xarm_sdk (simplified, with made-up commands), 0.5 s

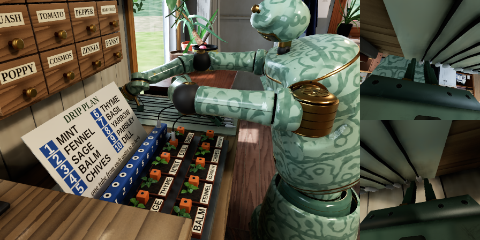R 863 -130 3, 73 -5 -68, 8 100 0, 21. L 383 -87 4, -74 8 -67, -12 -99 1, 21. Base. Camera 381 845 463, 15 -88 -44, -99 -17 -1
right.set_servo_cartesian([862.5, -130.4, 3.2, 179.6, 46.9, 175.3])
right.set_gripper_position(160)
left.set_servo_cartesian([382.8, -87.4, 4.4, 178.9, 47.9, -7.5])
left.set_gripper_position(165)
base.move(0.0, 0.0, 0.0)

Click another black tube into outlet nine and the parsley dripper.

right.set_servo_cartesian([862.8, -129.7, -7.1, 179.6, 47.0, 175.3])
left.set_servo_cartesian([383.3, -88.1, -6.0, 178.9, 47.7, -7.5])
base.move(0.1, 0.0, 0.0)
